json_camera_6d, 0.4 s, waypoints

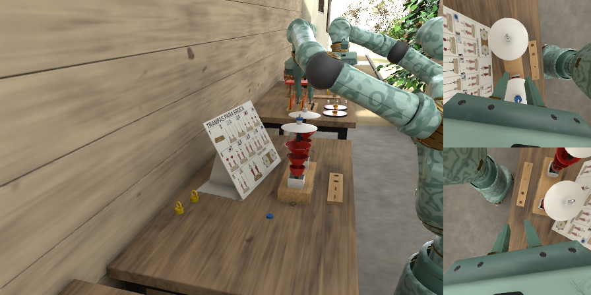R 454 -238 1387, 5 100 7, -99 5 -10, 30. L 287 -186 1257, 17 84 51, 78 20 -60, 34. Base. Camera 1344, -2 -94 -33
{"right": {"position": [0.454, -0.238, 1.387], "rotation": [0.103, 0.062, -0.993, -0.994, 0.053, -0.100], "gripper": 0.030}, "left": {"position": [0.287, -0.186, 1.257], "rotation": [0.605, -0.500, 0.620, 0.777, 0.202, -0.596], "gripper": 0.034}, "base": [0.000, 0.000, 0.000]}

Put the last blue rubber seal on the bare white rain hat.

{"right": {"position": [0.454, -0.238, 1.386], "rotation": [0.103, 0.063, -0.993, -0.994, 0.054, -0.099], "gripper": 0.030}, "left": {"position": [0.208, -0.099, 1.168], "rotation": [0.653, -0.409, 0.638, 0.748, 0.212, -0.629], "gripper": 0.044}, "base": [0.000, 0.000, 0.000]}
